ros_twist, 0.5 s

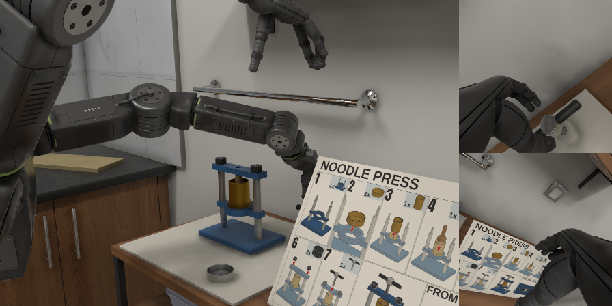R 523 -159 461, 0 0 -100, 100 0 0, 81, tips 13 -10 103, 18 89 104, 3 90 105, -11 90 102, -24 88 86. L 740 186 118, 0 0 -100, -90 -43 0, 45, tips 13 -10 105, 20 -67 105, 6 -68 105, -8 -33 55, -18 -33 50. Base. Camera 191 -936 515, 28 93 -22, 95 -30 -4

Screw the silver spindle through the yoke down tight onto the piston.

right_twist: {linear: {x: 0.000, y: 0.000, z: 0.000}, angular: {x: 0.00, y: 0.00, z: 0.00}}
right_gripper: {position: 0.081}
right_thumb: {thumb_x: 0.000, thumb_y: 0.000, thumb_z: 0.000}
right_index: {index_x: 0.000, index_y: 0.000, index_z: 0.000}
right_middle: {middle_x: 0.000, middle_y: 0.000, middle_z: 0.000}
right_ring: {ring_x: 0.000, ring_y: 0.000, ring_z: 0.000}
right_little: {little_x: 0.000, little_y: 0.000, little_z: 0.000}
left_twist: {linear: {x: 0.002, y: 0.002, z: -0.048}, angular: {x: -0.02, y: -0.02, z: 0.02}}
left_gripper: {position: 0.028}
left_thumb: {thumb_x: 0.000, thumb_y: -0.010, thumb_z: 0.000}
left_index: {index_x: 0.000, index_y: 0.012, index_z: 0.000}
left_middle: {middle_x: 0.000, middle_y: 0.013, middle_z: 0.000}
left_ring: {ring_x: 0.000, ring_y: 0.000, ring_z: 0.000}
left_little: {little_x: 0.000, little_y: 0.000, little_z: 0.000}
cmd_vel: {linear: {x: 0.000, y: 0.000}, angular: {z: 0.000}}
